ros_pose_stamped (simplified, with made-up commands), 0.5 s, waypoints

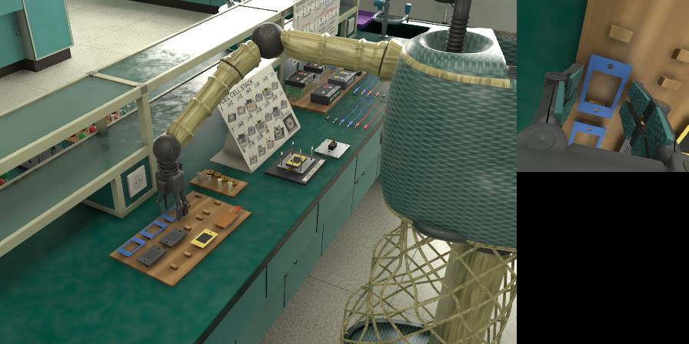R 835 51 868, 0 0 -100, -94 33 0, 61. Base. Camera 233 1411 1934, 19 -82 -53, -97 -22 0
pose: {position: {x: 0.8350, y: 0.0514, z: 0.8677}, orientation: {x: 0.577, y: -0.817, z: 0.001, w: 0.000}}
gripper: {position: 0.0605}
base: {forward: 0.0000, left: 0.0000, turn_left: 0.000}

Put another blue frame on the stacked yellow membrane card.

pose: {position: {x: 0.8357, y: 0.0509, z: 0.8659}, orientation: {x: 0.577, y: -0.817, z: 0.001, w: -0.001}}
gripper: {position: 0.0455}
base: {forward: 0.0001, left: 0.0000, turn_left: 0.000}
